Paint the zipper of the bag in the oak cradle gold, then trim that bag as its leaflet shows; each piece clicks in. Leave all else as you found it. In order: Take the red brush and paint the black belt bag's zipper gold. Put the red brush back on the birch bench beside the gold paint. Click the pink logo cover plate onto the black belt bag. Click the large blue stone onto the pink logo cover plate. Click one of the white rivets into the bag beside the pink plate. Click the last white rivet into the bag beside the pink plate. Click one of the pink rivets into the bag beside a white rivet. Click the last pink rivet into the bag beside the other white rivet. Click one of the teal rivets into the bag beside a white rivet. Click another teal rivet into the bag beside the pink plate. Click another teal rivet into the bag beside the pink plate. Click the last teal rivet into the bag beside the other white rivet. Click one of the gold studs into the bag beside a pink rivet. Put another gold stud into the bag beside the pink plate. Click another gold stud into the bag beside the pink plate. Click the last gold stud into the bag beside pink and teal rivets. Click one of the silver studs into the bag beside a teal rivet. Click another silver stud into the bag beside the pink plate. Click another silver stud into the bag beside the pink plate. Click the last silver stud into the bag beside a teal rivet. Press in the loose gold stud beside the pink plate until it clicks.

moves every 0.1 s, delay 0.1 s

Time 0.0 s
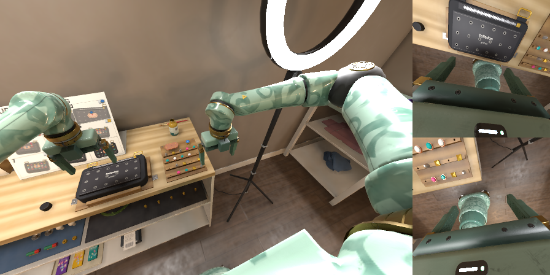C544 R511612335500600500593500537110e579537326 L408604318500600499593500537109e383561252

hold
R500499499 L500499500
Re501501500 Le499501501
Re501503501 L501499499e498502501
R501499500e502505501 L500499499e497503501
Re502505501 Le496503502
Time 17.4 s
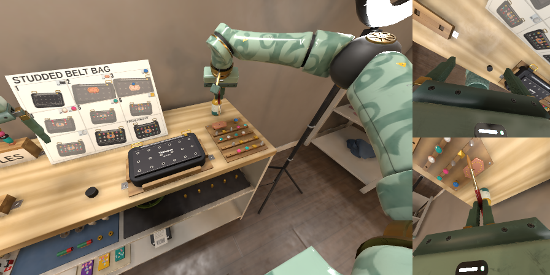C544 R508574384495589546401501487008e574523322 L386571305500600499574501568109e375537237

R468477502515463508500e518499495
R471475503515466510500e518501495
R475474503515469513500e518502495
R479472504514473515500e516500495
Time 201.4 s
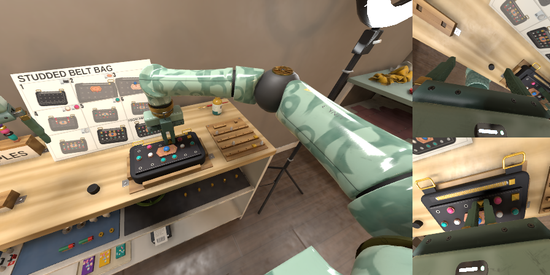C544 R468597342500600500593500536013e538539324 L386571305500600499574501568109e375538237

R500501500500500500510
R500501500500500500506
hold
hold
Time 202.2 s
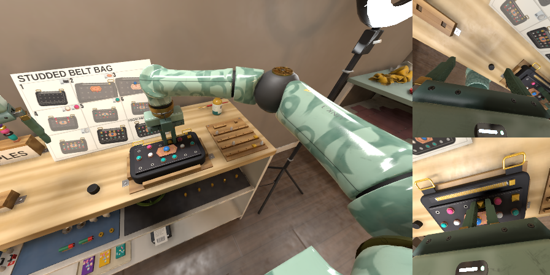C544 R468597342500600500593500536013e538539324 L386571305500600499574501568109e375538237

hold
hold
hold
hold
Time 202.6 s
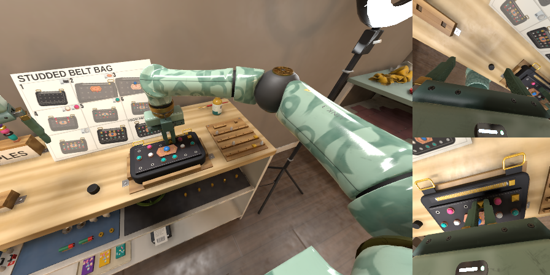C544 R468597342500600500593500536013e538539324 L386571305500600499574501568109e375538237

R501503500
R501505500
R501507500
R501509500
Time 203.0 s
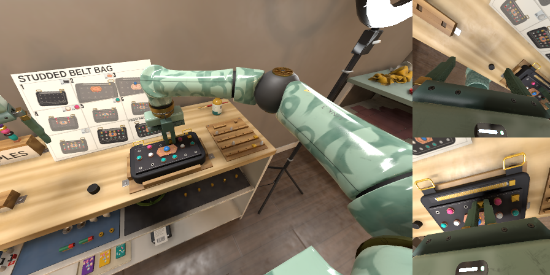C544 R468598342500600500593500536013e538540324 L386571305500600499574501568109e375538238

hold
R501506500
R501501500
R501497500
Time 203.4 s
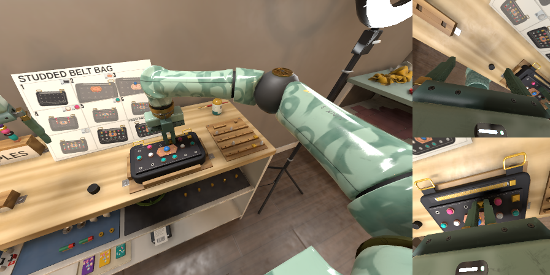C544 R468598342500600500593500536013e538540324 L386571305500600499574501568109e375538238

R501496500
hold
hold
hold
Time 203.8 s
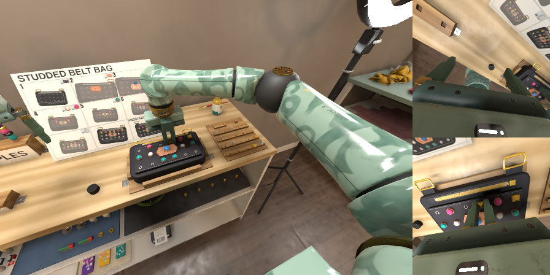C544 R468597342500600500593500536013e538539324 L386571305500600499574501568109e375538237

R501499499
R501501499500500500510
R500502500500500500506
R500501500
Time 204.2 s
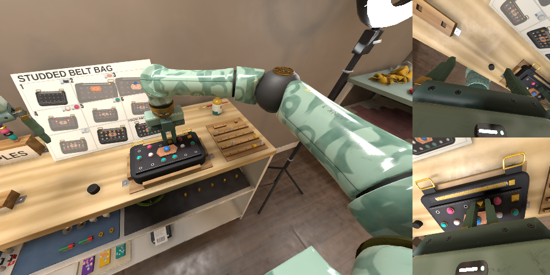C544 R468597342500600500593500536023e538539324 L386571305500600499574501568109e375538237

hold
hold
hold
R502486499
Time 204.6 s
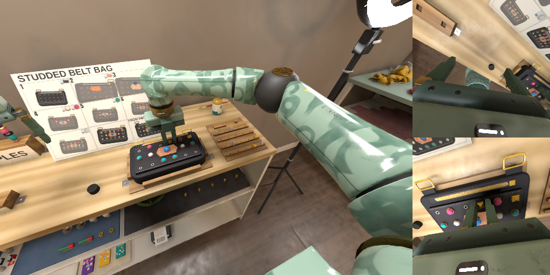C544 R468598342500600500593500536019e538539324 L386571305500600499574501568109e375538237

R507474500500500500504
R525479501
R543491502
R551498503
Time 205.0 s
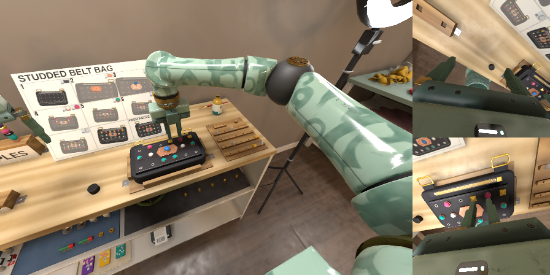C544 R478590343500600500593500536023e549534326 L386571305500600499574501568109e375538237

R553500503
R552500503
R552500502
R553501502e547506492
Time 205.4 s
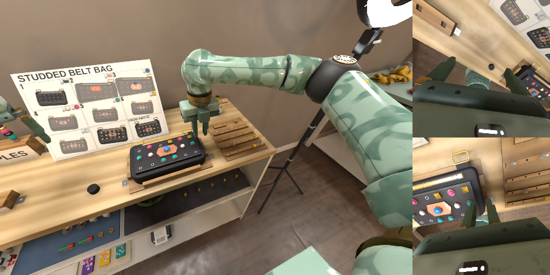C544 R498590344499600500593501536023e565534326 L386571305500600499574501568109e375538237

R553501503
R552500503
R552499503500500499500
R552500503
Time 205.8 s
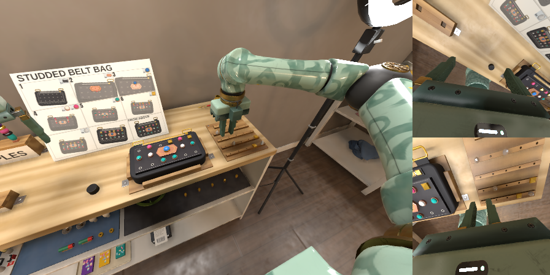C544 R524589345500600500593500536023e591536319 L386571305500600499574501568109e375537237

R552502503
R549509502
R542516502
R527521501
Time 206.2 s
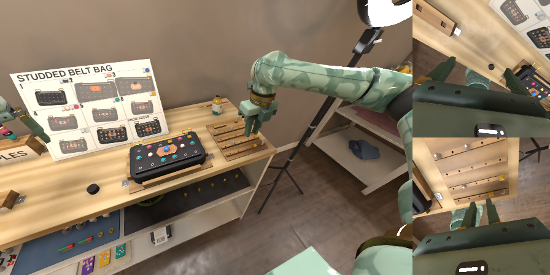C544 R542592346500600500593500536023e603538311 L386571305500600499574501568109e375537237

R513523501
R504518500
R501510499
R500504499
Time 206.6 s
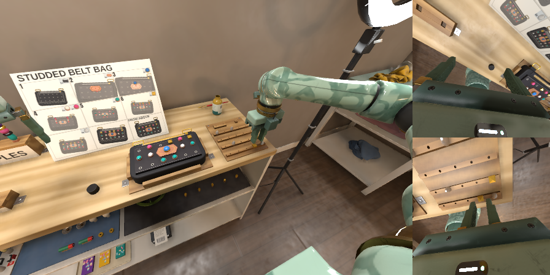C544 R548601347500600500593500536023e608542308 L386571305500600499574501568109e375537237

hold
hold
hold
R500506500
